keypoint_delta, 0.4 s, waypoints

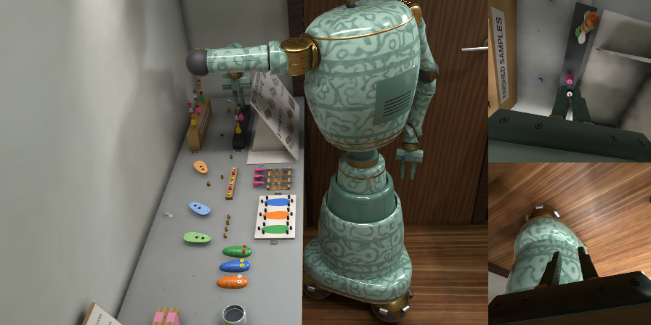R 577 1396 1809, -13 93 -35, 93 -1 -36, 30. L -126 939 1798, 0 100 -1, 99 0 -10, 11. Base. Camera 1866, -6 56 82, 99 11 0

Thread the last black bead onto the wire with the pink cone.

R499500501502500498502500498 L500536499511500499487500502 B500500500
